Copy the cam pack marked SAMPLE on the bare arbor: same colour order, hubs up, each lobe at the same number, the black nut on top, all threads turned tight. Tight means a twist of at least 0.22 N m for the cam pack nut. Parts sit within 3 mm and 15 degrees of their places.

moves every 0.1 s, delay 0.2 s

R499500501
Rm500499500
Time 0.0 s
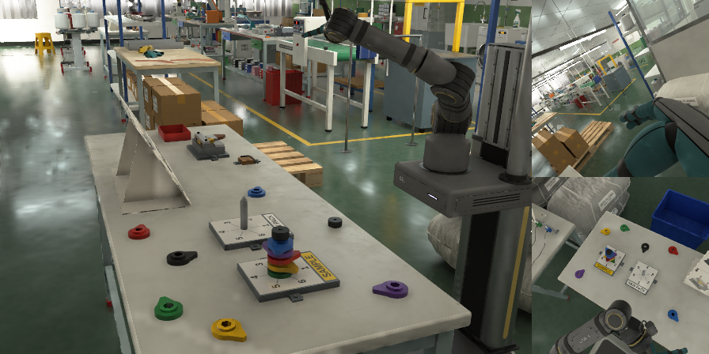C519 R536537643438526574577505563081t513490603i518589604m503590605e615561587

Ri498500500m500484499
Ri496500500m500463488
Ri496500500m501453468
Ri497500500m502465463
Rm501485473
hold
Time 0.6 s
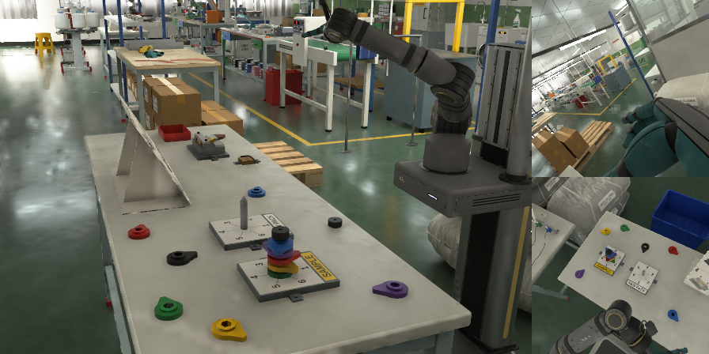C519 R536537642438526574577505563061t513490603i513589604m505538572e615561587

Rm500499494
hold
R498503498500498500500t500506501i500495501
R494508493499496499500t500508501i500492501
R489516487498491498500t500514503i500487503m500500498
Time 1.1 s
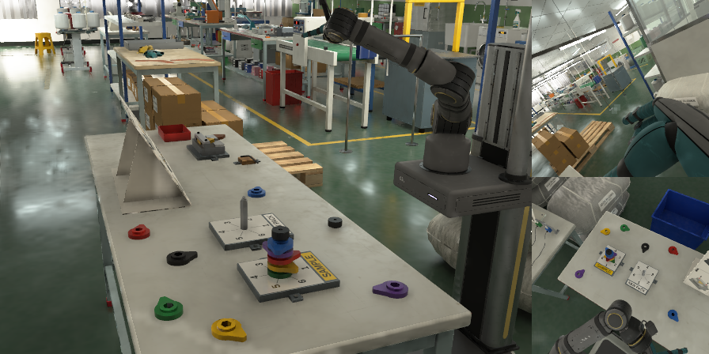C519 R536537642437526573577505564056t513493604i513585605m505536563e615561587

R485522481497487497500t500503500i500497500m500500499
R482527477497483496500t500505501i500494501
R481530474497479496500t501518500i501482500m500500498
R480530475497477495500t500499500i499500500m500500501
R480530476497475494500t500510500i500491500m500500499
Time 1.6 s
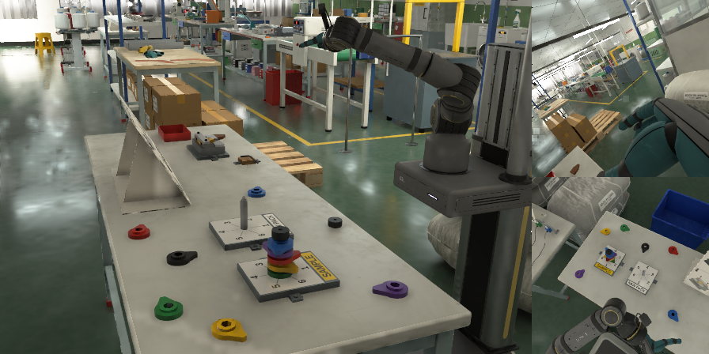C519 R529547634425531558563505578031t513509606i514568607m505536561e620562585

R481528477497475494500t499490498i499511498m500500501
R482527478497475494500
R483525479497475494500
R483524480498475493500i500504500
R483524481498475493500
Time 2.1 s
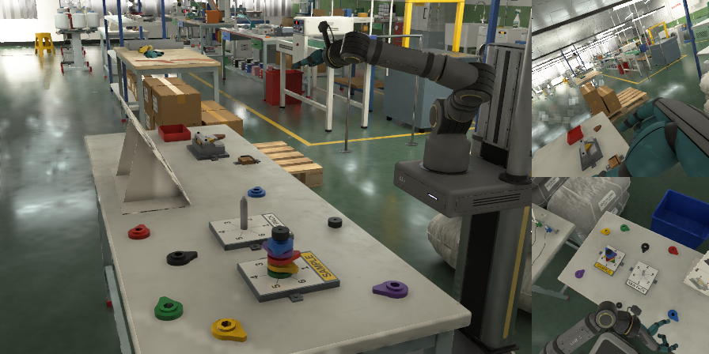C519 R522557624414539533537504593044t512501604i512578605m505536562e630560584

R483523482499475493500
R484522482499475494500
R484522482500475494500
R484522482500475494500
R483522483501474493500
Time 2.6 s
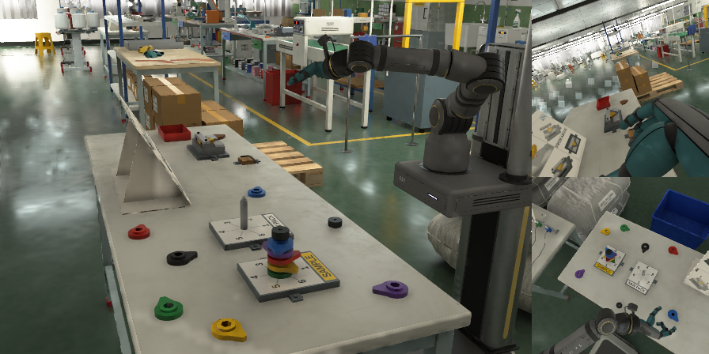C519 R516566616412547502504503600046t512499604i513580606m505536562e635554588

R483521483501474493500
R483521483502475494500
R483521483502475494500
R483522483502475494500
R483522483503475494500
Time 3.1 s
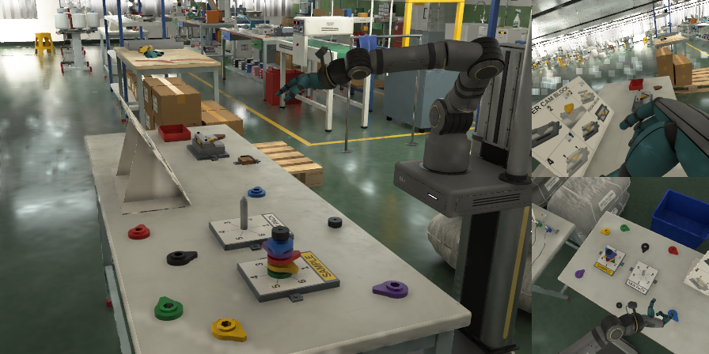C519 R509576607422555472467502595046t512499604i513580606m505536562e634546596

R483522483503475494500
R482522482504475495500
R482522482504474495500
R481522481504474495500
R481521480504474495500
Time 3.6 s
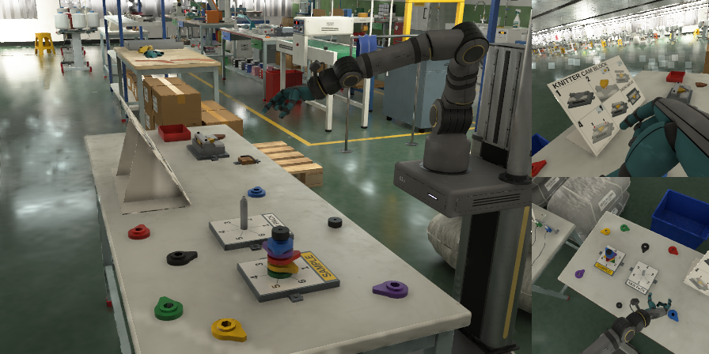C519 R503585600438562453441501580046t512499604i513580606m505536562e625538608

R480521480504475496500
R480521479505475497500
R480522478505475497500
R479523477505475497500
R478525475505475498500
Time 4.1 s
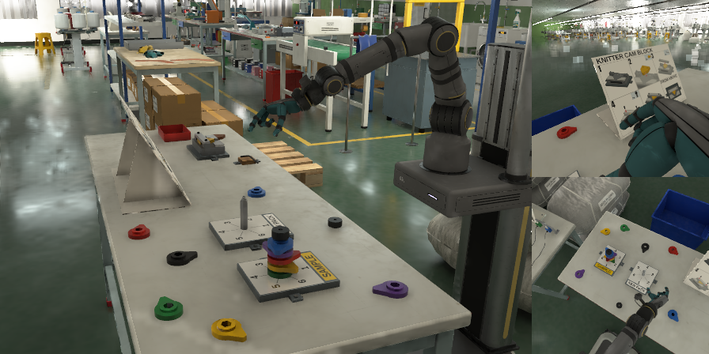C519 R496595590460569440417501556046t512499604i513580606m505536562e609536622

R476528474505475498500
R475529473504476499500
R475529474504478499500
R478526477503482499500
R482522482502487499500
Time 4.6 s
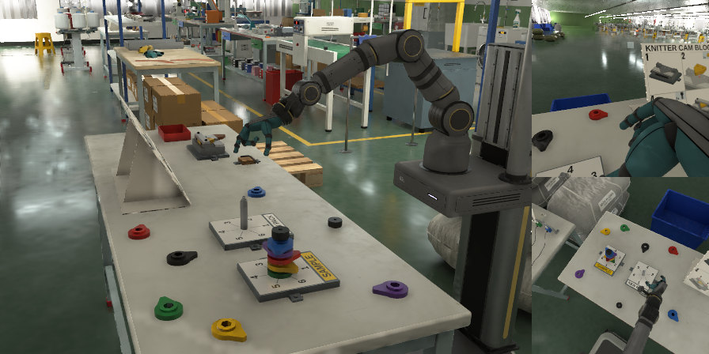C519 R487607578484575436403500523046t512499604i513580606m505536562e590546633

R488516488501492499500
hold
R497504498500498500500
hold
hold
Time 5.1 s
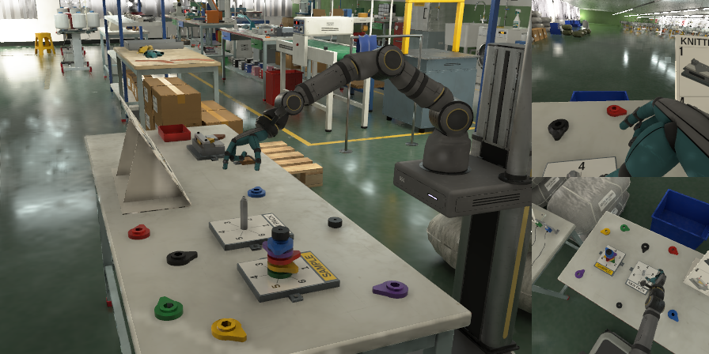C519 R484612574491577436401500514046t512499604i513580606m505536562e582555635

hold
hold
B505505500
B512513501
B521523502
B529531503
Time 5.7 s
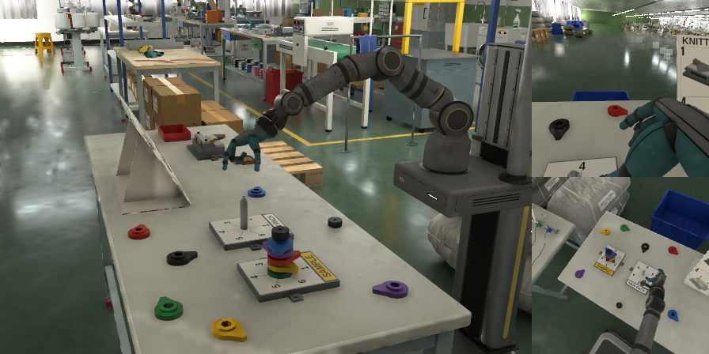C519 R483612572491576436401500513046t512499604i513580606m505536562e581555632

B536538503
B541544503
B545549504
B548552504
B549553504
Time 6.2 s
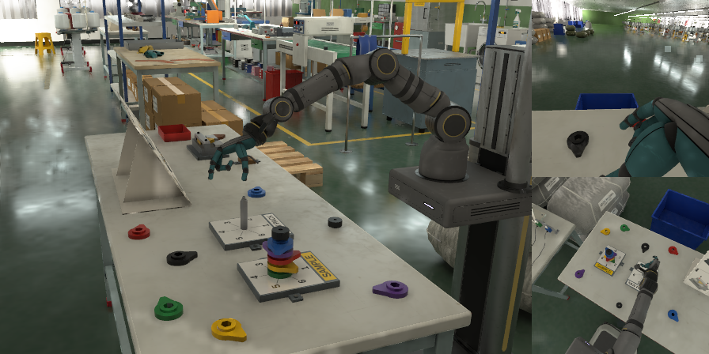C519 R474612550492576436401500513046t512499604i513580606m505536562e570555608

B549552504
B547550504
B543546504
B538540503
B531533503
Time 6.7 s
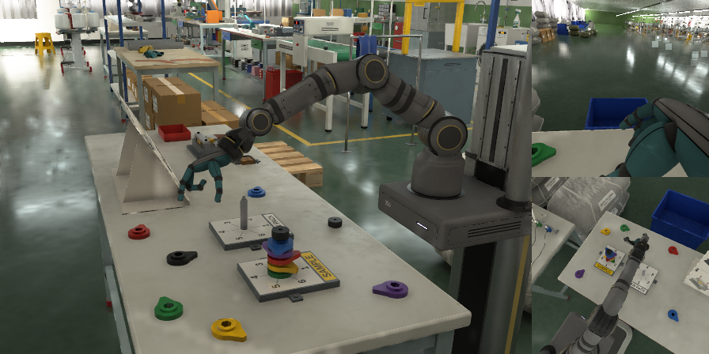C519 R461612515493577436401500511046t512499604i513580606m505536562e557555575

B524525502
B515517501
B507508500
hold
hold
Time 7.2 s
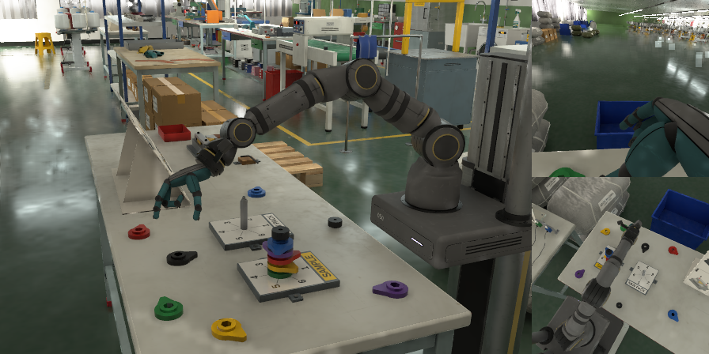C519 R454612496493577436401500510046t512499604i513580606m505536562e551555560

hold
hold
R500506494
R500514487
R499526477
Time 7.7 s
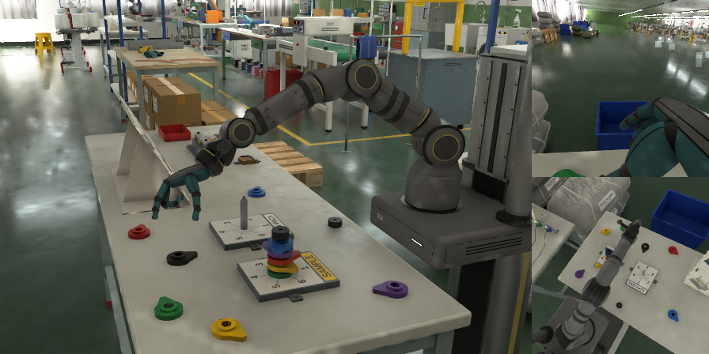C519 R454612497493577436401500510046t512499604i513580606m505536562e551555560

R499534470
R498540467
R499544467
R499546469
R499547471500501500500
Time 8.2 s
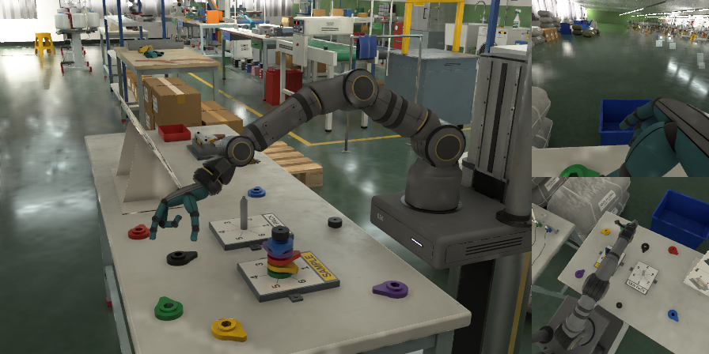C519 R454625486494577436401500510046t512499604i513580606m505536562e547564552

R498547474
R498547477
R499543482
R499536487
R500524493500500501500
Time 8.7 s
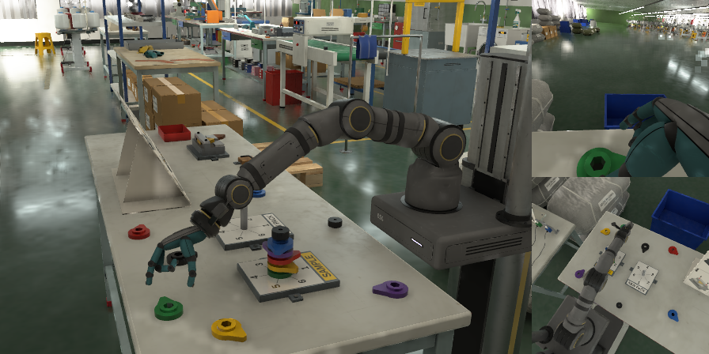C519 R453642476494577436401501511046t512499604i513580606m505536562e545579542

R500514497
R500506499
hold
hold
hold
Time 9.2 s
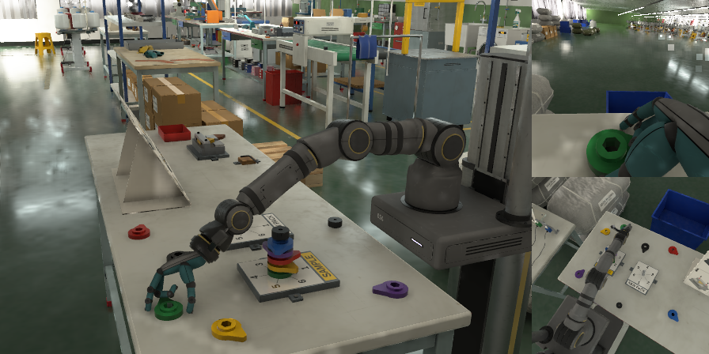C519 R453650474493577436401500511047t513499604i513580606m505536562e544585540

R500501500t500505501i500498500
R500500500t500507501i500496500
hold
Ri500496500
Ri500496500
Ri499496500
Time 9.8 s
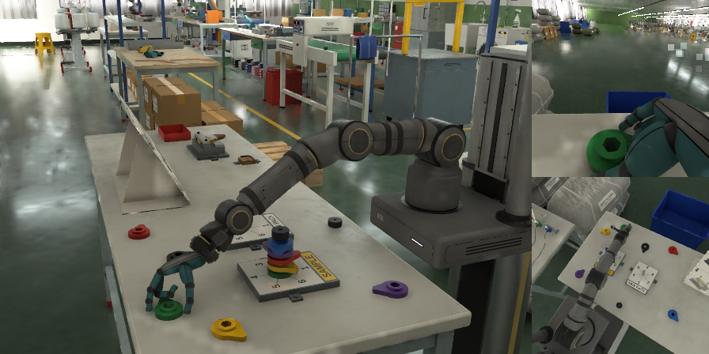C519 R453650474493577436401500511039t514504605i513575605m505536562e544585540

Rt498497500i499496500
Ri500496500
Ri500496500
Rt499497499i500496500
Ri500495500
hold
Ri500495500
Ri499495500
hold
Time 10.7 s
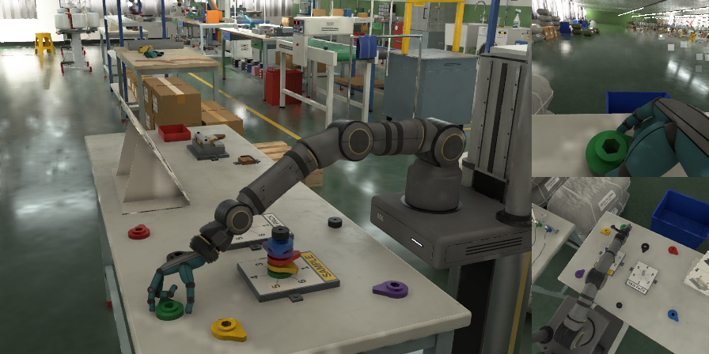C519 R453650474493577436401500511040t513500604i513569605m505536562e544585540

Ri500495500
R500500501i500495500
Ri500494500
Ri500494500
Rt500507501i500496499
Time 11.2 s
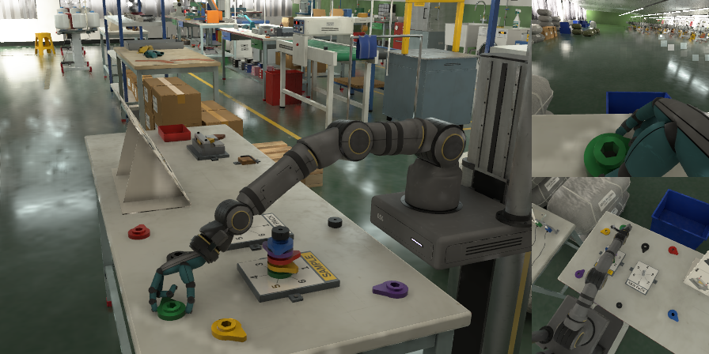C519 R453650474493577436401500511038t513499604i513564606m505536562e544585540

R501500500t501516501i501489498m500500498
Rt501523500i502483496m500500497
Rt501522499i502481495
Ri502480495m501500497
hold
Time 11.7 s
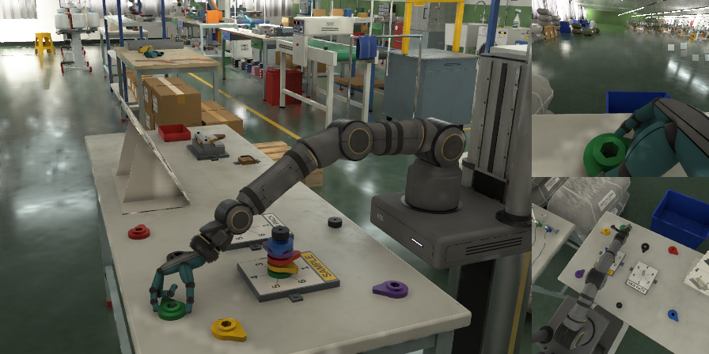C519 R453650474493577436401500511035t513503605i514563606m505536560e544585540

R499497501t500517499i501484496m500500497
R500492501t500514500i501486497
R500483501500501500500t500513500i501487497m500500497
R501474502t501511500i501488498
R504466510500504500500i501489498m500500498
R510460525500507500500t500510500i500490498m500501498
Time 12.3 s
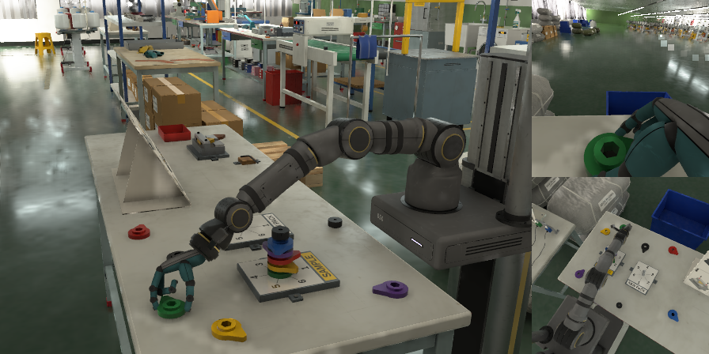C519 R453646474493577436401500512035t513503605i513563605m505537555e545582540

R516459541500510500500
R521462553500512500500t500510500
R523468560500512500500i501491498
R524473562500512500500
R524476564500511499500t500509501
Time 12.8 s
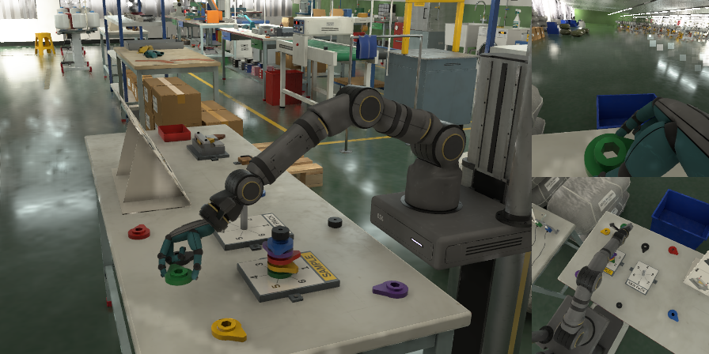C519 R458631488485576437403499523036t513502604i512563605m505538553e553559544

R524479564500510499500t500509500
R524480565501510499500
R525482564501510500500
R525483565501511500500
R525485565500511500500
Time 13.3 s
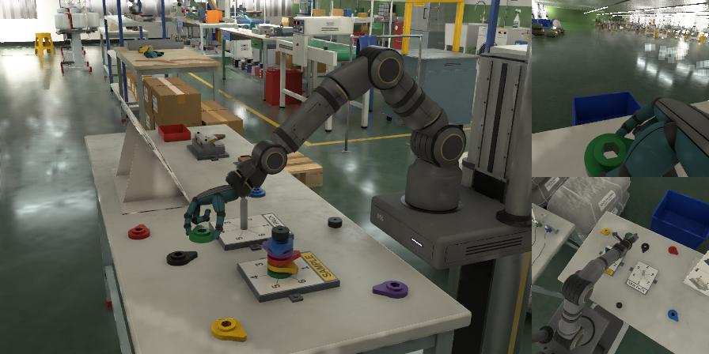C519 R468623513476576440407500537036t512502604i512563605m505538553e564543554

R525486565500511499500
R525488565500510499500
R525489565500511499500
R525492565500511499500
R524495562501511500500
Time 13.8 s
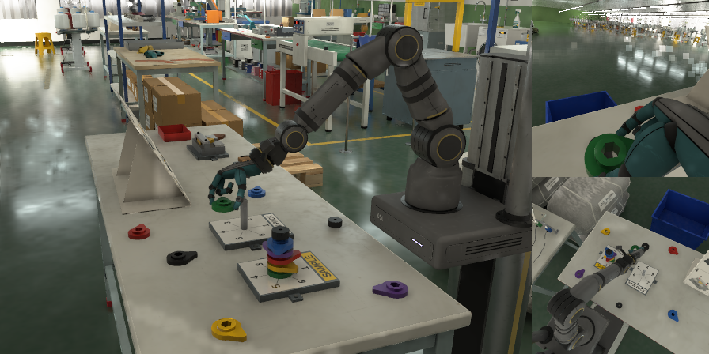C519 R478617538467576444414500550036t512502604i512563605m505538553e576534564

R522500557501511500500
R518505546501510500500
R513511533500509499500
R507511519500507499500
R503508509
